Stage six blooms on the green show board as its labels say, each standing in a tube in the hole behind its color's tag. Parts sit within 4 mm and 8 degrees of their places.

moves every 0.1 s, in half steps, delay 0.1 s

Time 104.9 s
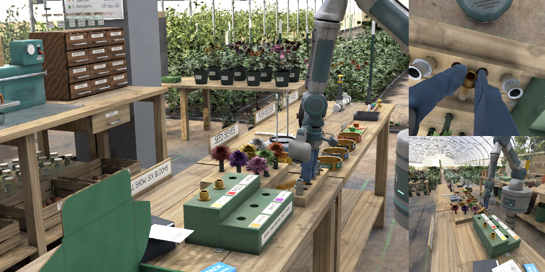C513 R576641669491600505451500413020e606485657

R521448488
R514430492
R505410493
R501394493
R490392487498502497500
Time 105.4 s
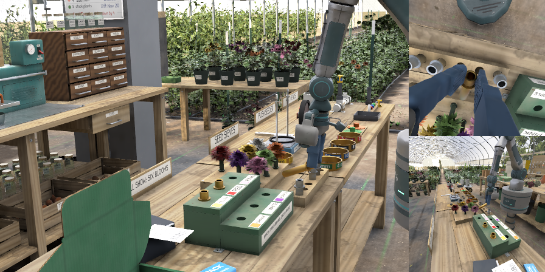C513 R580627667491599505451500413020e617475653

R480402477492506493500
R470424467484510488500
R462442462479516484500
R457456456475520482500
R453462450474522482500
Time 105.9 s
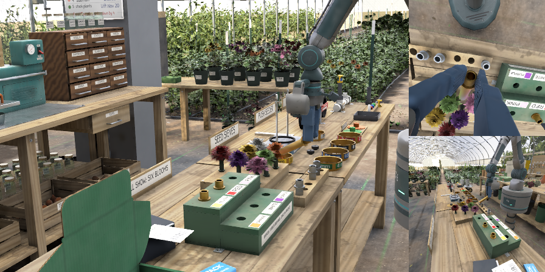C513 R575606661499600497445496417020e630466646

R447466447472522481500
R443468448473522481500
R438470453472522482500
R436472458473522481500
R434476466471522481500
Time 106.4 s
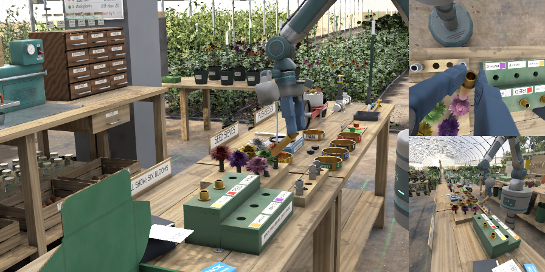C513 R561597649513595473429489430020e620472648

R436480474471522481500
R435484482474522481500
R436486485473522482500
R431488487474522482500
R428488490473524480500
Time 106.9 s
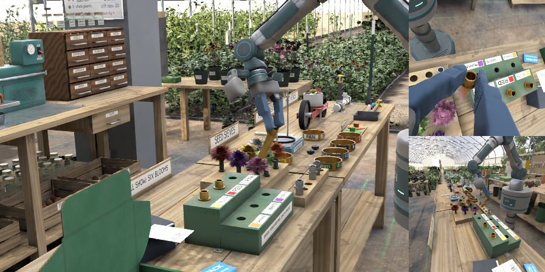C513 R544592642521583448415488448020e605485654

R426486491472524481500
R426486491474522482500
R429486489473522483500
R430488488473522482500
R439498491475522483500
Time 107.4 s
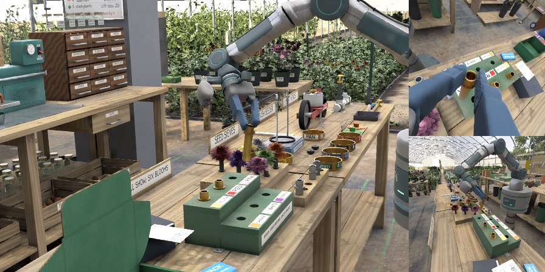C513 R525589640522565427406494467020e591504661

R447512494479518486500
R462526493486512492500
R481536495493506496500
R495532497
R500518498
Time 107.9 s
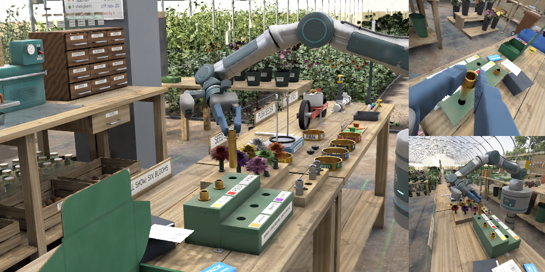C513 R512594639518550415402500479020e583524665

hold
hold
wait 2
R503496496
R503496494
R504496493
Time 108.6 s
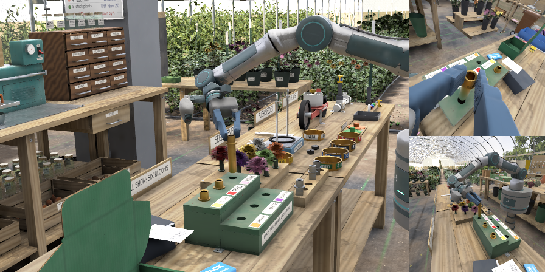C513 R512596639518550415402500480020e582524665

R503498494
hold
hold
hold
R504504501
R504512503500500502500
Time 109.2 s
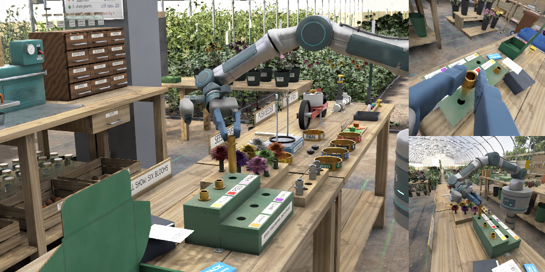C513 R512596639518550415402500480020e582524665

R505516503
R505514503499500504500
hold
hold
hold
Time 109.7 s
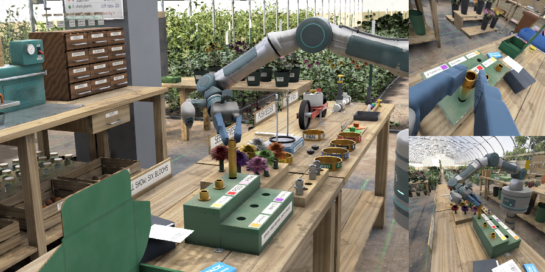C513 R512599640517550415402498480020e582525666

R502506499
R502516499
R502526499
R502532499
R503552497
R503568497
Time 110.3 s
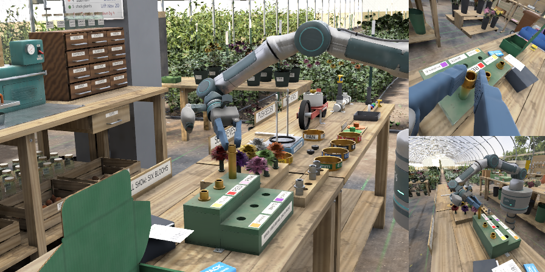C513 R512606640517550415402498480020e581531666

R503574497
R502568499
R504550499
R505532497502502500516
R501512496
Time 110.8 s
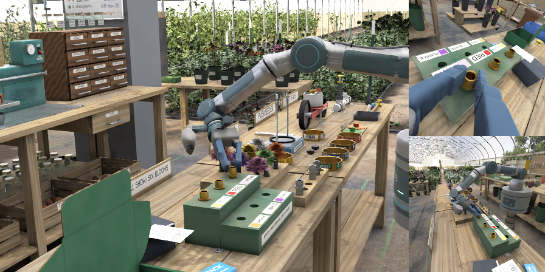C513 R512621640517550415402498480020e579541667

R499502496500500500500
hold
hold
hold
hold
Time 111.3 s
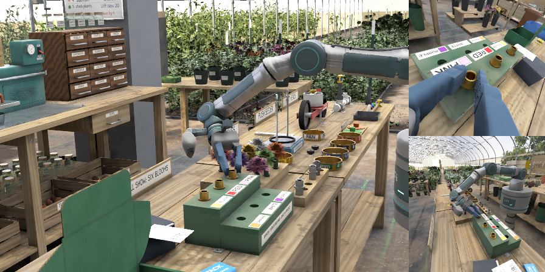C513 R512623640517550415402498480030e578543667

hold
hold
hold
hold
R502478500
R503456503
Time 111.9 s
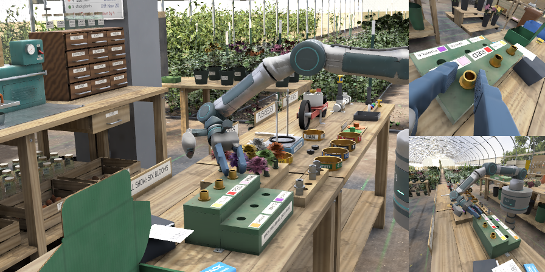C513 R512623639517550415402498480036e578543667

R512430509502500502500
R525422514505496503500
R534442520512488509500
R544474523519480513500
R552496528524476518500
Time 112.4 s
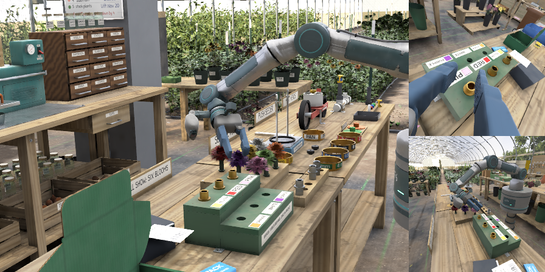C513 R516609643517554417403496477036e582528667

R561498533525476520500
R565498535526476520500
R568500534527476518500
R565500535527474518500
R564498534527474517500
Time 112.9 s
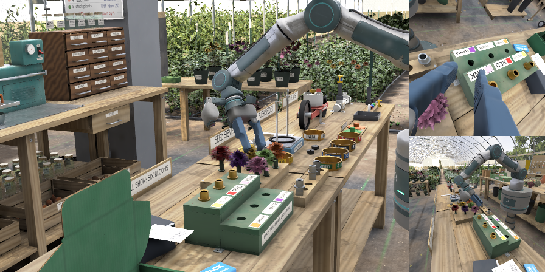C513 R532610652522574437412487454036e591506665

R564498535526474518500
R564498534527476518500
R564498536526476519500
R563496535526476519500
R563496536526476517500
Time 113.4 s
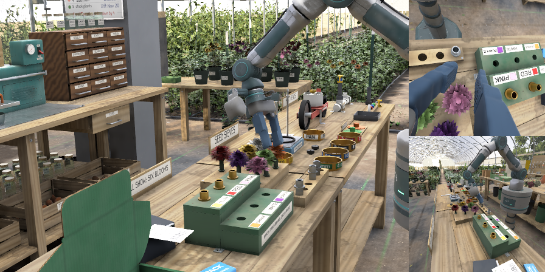C513 R546610660520588457424486436036e601492662

R561496536525476518500
R560496535526476517500
R560496533525476518500
R555498534526476518500
R551500535525476519500
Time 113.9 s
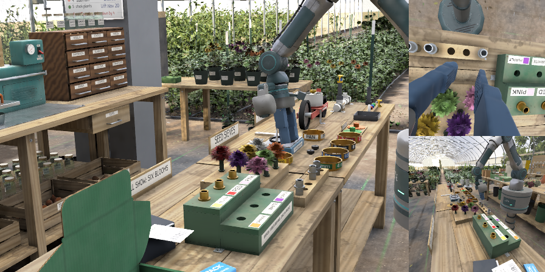C513 R563610670510598483444491418036e617476657

R547500537525478517500
R549502541520482514500
R559506555514488509500
R569514573
R571522586
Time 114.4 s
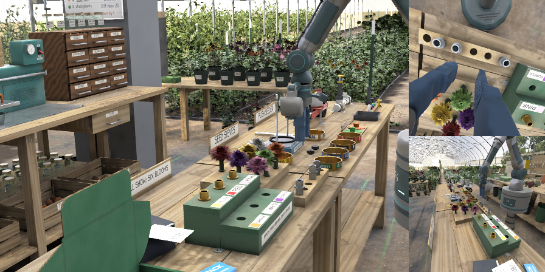C513 R576612682499600500458500409036e627471658

R565532587
R552552575
R541568556
R523566531
R510550511
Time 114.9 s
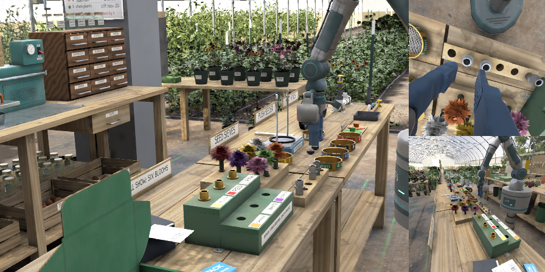C513 R589624701499600500457500409036e624478673

R503526501
hold
hold
hold
R501514497
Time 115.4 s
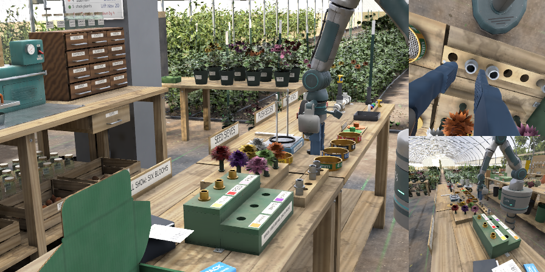C513 R590629702500600500457500410036e622480675

R501530497
R504542498
R502542499
R504534500
R503524501
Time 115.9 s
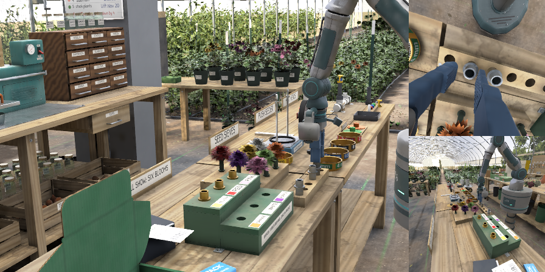C513 R590637702500600500457500410036e618485678

R503510501
hold
hold
R503498496500500500480
hold
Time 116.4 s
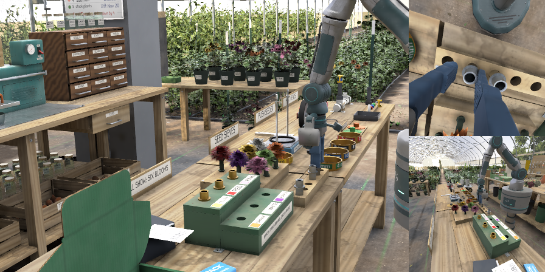C513 R590640702500600500457500410036e616487680

hold
hold
R502494499
R502476499500500500493
R502454499
R501430497
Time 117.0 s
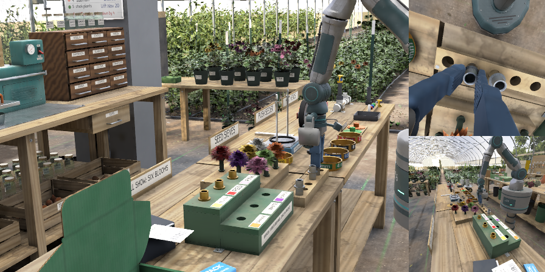C513 R590638702500600500457500410023e618485678

R497414495
R485404478
R472408458
R454436431
R442466414
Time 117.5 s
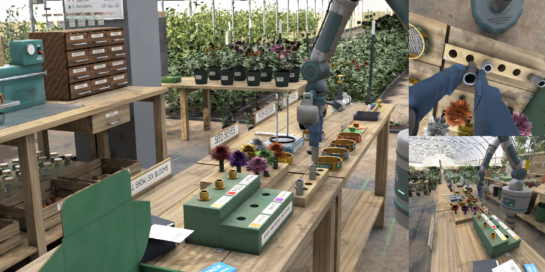C513 R587619698500600501457500410023e627474668

R435490404
R433496404
R434498403
R436498402
R434500403
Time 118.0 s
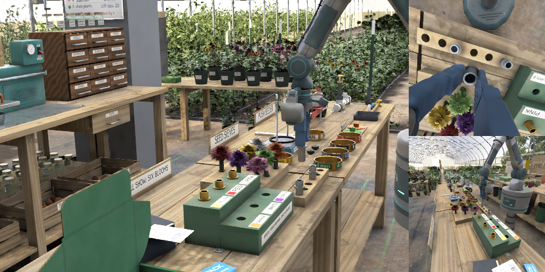C513 R571615676500600501457501410023e621473654

R434500401
R432500402
R434500403
R434500403
R434500403
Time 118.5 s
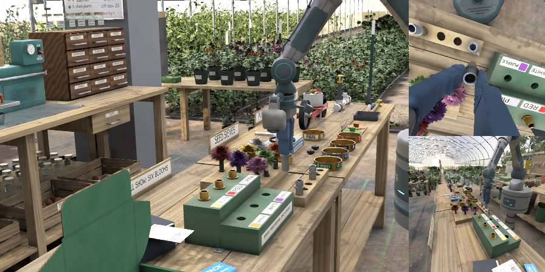C513 R554615651500600501457501410023e613476642

R435502404
R439506414
R457516436
R474524464
R491520486
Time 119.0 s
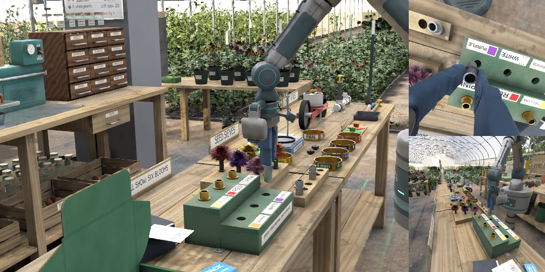C513 R539616629500600501457501410023e604483631

hold
hold
hold
hold
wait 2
R502498504
